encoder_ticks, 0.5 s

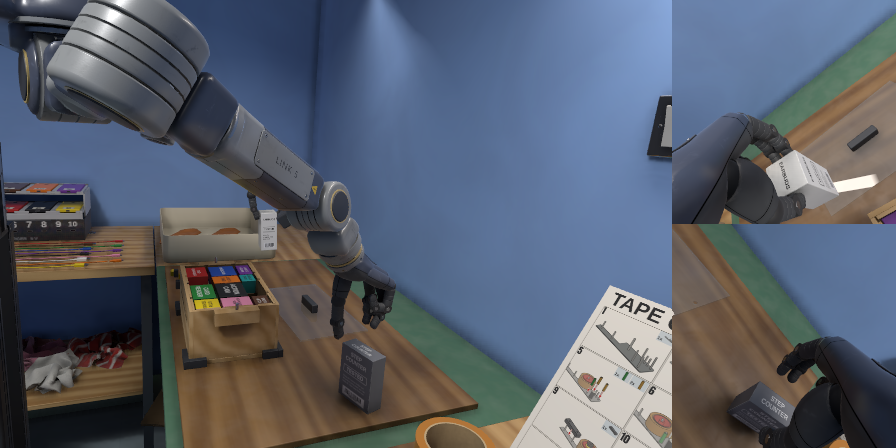R joints 71 89 -119 99 73 -25 17, 480 -295 146, 0 1 -100, 93 37 0, 58, tips 15 10 124, 24 83 126, 6 83 126, -10 40 66, -22 39 59. L joints 61 75 -98 124 37 -72 67, 446 173 230, 6 -2 -100, -100 4 -6, 35, tips 16 -20 124, 24 -70 126, 6 -70 125, -10 -43 56, -22 -42 51. Torso joints 670. Base. Camera 172 -905 462, 38 90 -22, 92 -38 8
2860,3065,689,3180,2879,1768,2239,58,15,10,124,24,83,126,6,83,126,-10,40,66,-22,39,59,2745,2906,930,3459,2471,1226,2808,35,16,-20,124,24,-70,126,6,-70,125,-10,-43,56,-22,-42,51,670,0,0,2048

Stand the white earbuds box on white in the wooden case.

2852,3038,694,3144,2825,1753,2300,58,14,10,124,24,83,126,6,83,126,-10,40,66,-22,40,60,2832,2983,849,3533,2646,1519,2455,21,17,-33,122,24,-63,125,6,-66,123,-10,-43,56,-22,-42,51,670,0,0,2048
